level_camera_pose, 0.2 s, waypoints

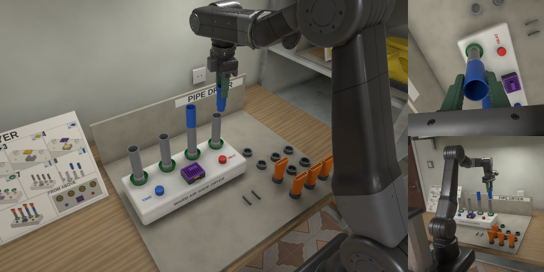R 57 432 749, 0 100 0, 32 0 -95, 31. Base. Camera 743, 0 63 77, 100 0 0
R514608437500600500532500405031 B500500500

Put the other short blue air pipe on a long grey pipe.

R511611438500600500533500406025
